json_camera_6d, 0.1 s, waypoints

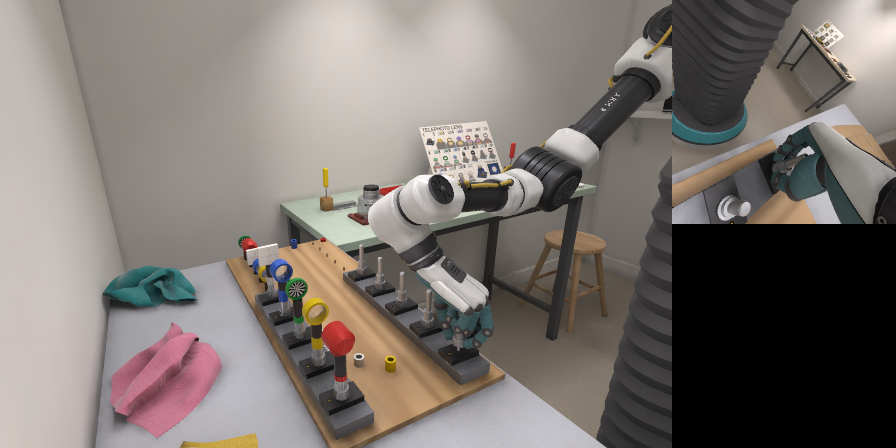R 200 180 629, 4 94 34, 86 14 -49, 13, tips 16 32 124, 25 59 126, 7 62 125, -11 42 56, -22 42 51. Base. Camera 459, -4 -94 -34
{"arm": {"position": [0.200, 0.180, 0.629], "rotation": [0.511, -0.310, 0.802, 0.859, 0.138, -0.493], "gripper": 0.013, "thumb": [0.016, 0.032, 0.124], "index": [0.025, 0.059, 0.126], "middle": [0.007, 0.062, 0.125], "ring": [-0.011, 0.042, 0.056], "little": [-0.022, 0.042, 0.051]}, "base": [0.000, 0.000, 0.000]}

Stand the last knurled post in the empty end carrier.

{"arm": {"position": [0.201, 0.185, 0.630], "rotation": [0.511, -0.309, 0.803, 0.859, 0.139, -0.493], "gripper": 0.000, "thumb": [0.018, 0.047, 0.120], "index": [0.023, 0.051, 0.123], "middle": [0.006, 0.055, 0.122], "ring": [-0.010, 0.042, 0.056], "little": [-0.022, 0.042, 0.051]}, "base": [0.000, 0.000, 0.000]}
